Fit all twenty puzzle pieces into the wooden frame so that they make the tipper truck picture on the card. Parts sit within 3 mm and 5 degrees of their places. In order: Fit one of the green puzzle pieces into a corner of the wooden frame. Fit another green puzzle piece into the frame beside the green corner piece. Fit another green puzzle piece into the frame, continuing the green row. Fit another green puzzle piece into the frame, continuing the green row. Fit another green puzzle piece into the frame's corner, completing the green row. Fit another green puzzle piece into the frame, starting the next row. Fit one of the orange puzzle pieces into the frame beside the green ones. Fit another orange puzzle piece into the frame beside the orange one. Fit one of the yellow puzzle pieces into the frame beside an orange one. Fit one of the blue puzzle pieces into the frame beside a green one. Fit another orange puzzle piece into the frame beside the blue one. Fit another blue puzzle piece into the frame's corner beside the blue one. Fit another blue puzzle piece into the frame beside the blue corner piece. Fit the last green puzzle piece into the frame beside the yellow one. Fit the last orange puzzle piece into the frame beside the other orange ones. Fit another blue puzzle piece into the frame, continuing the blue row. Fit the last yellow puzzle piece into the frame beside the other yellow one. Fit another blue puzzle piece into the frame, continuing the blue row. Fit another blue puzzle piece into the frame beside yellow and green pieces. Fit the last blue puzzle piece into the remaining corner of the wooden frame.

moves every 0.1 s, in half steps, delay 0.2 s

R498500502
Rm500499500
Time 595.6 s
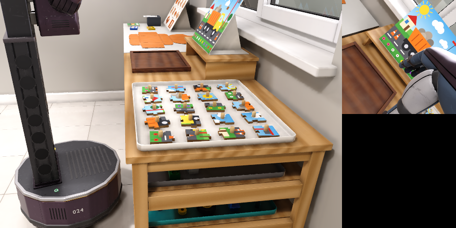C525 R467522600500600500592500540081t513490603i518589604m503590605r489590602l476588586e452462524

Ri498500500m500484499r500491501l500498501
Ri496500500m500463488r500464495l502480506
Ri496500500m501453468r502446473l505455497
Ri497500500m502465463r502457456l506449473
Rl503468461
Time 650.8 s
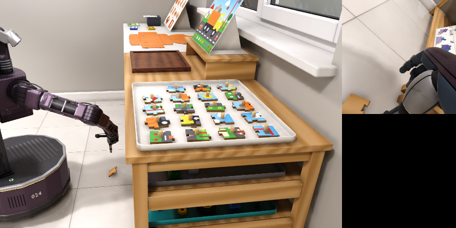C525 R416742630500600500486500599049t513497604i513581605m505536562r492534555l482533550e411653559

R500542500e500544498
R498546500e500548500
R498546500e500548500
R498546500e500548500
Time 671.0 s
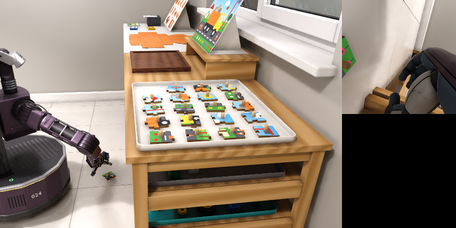C525 R413764625567559546443500582012t514522590i515557592m505537562r492534556l482533550e407684546

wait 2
R496500502500498502500
R490500505501498508500
R483500511503498514500
R475500514505496520500
R469502516504496528500
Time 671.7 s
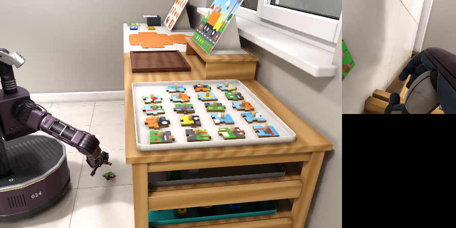C525 R412764626564561547442498581012t514522590i515557592m505537562r492534556l482533550e407685546

R461502516502494534500
R457502517500494538500
R455506513495496542500e496512502
R455510509489498543500e492516498
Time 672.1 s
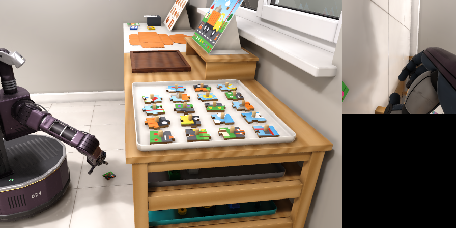C525 R405765629549571551441484579012t514522590i515557592m505537562r492534556l482533550e407686547

R460512505485502543500e492516498
R464512502481506543500e494514504
R472516498475512541500e494514504
R482518493472518538500e492516499
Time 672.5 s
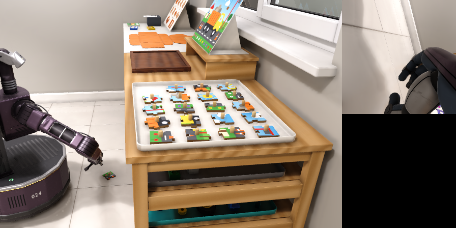C525 R396768631525586544448474581012t514522590i515557592m505537562r492534556l482533550e406688547

R493518492470524534500e490516497
R505518490470532528500e490516497
R517518489471538520500e492514499
R527518490473544516500e492514498
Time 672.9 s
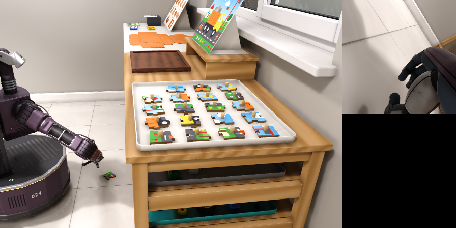C525 R392772629507597524465479591012t514522590i515557592m505537562r492534556l482533550e404692547

R535514492477548513500e492514498
R539510492481550509500e490514497
R542506495486552505500e490512495
R544502495490550503500e492512498
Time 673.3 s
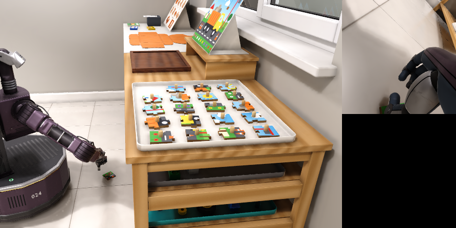C525 R398775626500600506497494600012t514522590i515557592m505537562r492534556l482533550e402694546

R542500497494546500500e492512498
R538498496498540498500e494508498
R532496498500532498500
R526496498500524498500
